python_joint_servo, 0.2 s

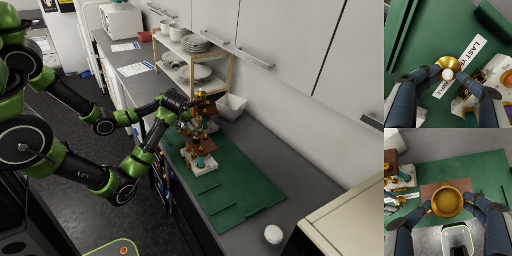R joints -21 21 109 23 -88 114, 623 0 1228, 49 -7 -87, -10 -99 2, 58, tips 0 -38 146, 12 37 147, -12 37 147. L joints -1 24 77 -19 -66 -149, 674 247 1046, 0 -1 -100, 89 46 0, 30, tips 0 24 145, 12 -23 146, -12 -22 146. Torso joints 827. Base. Camera 241 -701 1856, 36 70 -62, 89 -46 -1
right.servo_j([-0.373, 0.363, 1.911, 0.397, -1.531, 1.985])
right.gripper.move(0.058)
right.move_thumb(0.000, -0.038, 0.146)
right.move_index(0.012, 0.037, 0.147)
right.move_middle(-0.012, 0.037, 0.147)
left.servo_j([-0.010, 0.414, 1.351, -0.334, -1.148, -2.608])
left.gripper.move(0.030)
left.move_thumb(0.000, 0.024, 0.145)
left.move_index(0.012, -0.023, 0.146)
left.move_middle(-0.012, -0.022, 0.146)
torso.move(0.827)
base.move(0.000, 0.000, 0.000)

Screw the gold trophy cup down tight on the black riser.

right.servo_j([-0.209, 0.450, 1.766, 0.869, -1.863, 1.449])
right.gripper.move(0.059)
left.servo_j([-0.010, 0.415, 1.350, -0.334, -1.148, -2.608])
left.move_middle(-0.012, -0.023, 0.146)
